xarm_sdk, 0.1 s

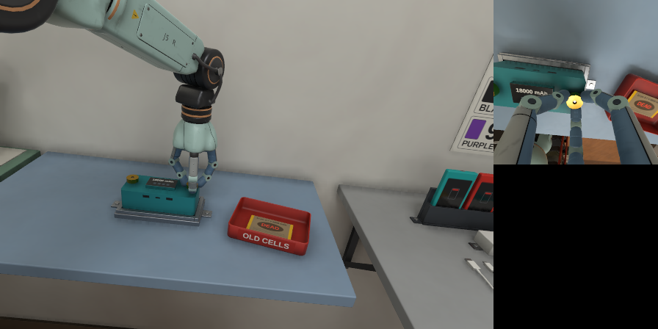R 534 -279 931, 0 0 -100, -41 -91 0, 19, tips 0 -19 146, 15 9 145, -15 9 146. Camera -53 -348 1275, 90 -7 -44, -2 -99 12
arm.set_servo_cartesian([534.0, -278.7, 930.7, -179.9, 0.1, -24.0])
arm.set_gripper_position(116)
arm.move_thumb(0.0, -19.0, 146.2)
arm.move_index(14.7, 8.7, 145.4)
arm.move_middle(-14.6, 8.8, 145.8)

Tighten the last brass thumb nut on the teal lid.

arm.set_servo_cartesian([533.4, -278.2, 931.6, -179.9, 0.1, -53.5])
arm.set_gripper_position(26)
arm.move_thumb(0.0, -8.2, 141.4)
arm.move_index(3.7, 3.0, 139.5)
arm.move_middle(-5.1, -1.8, 139.7)
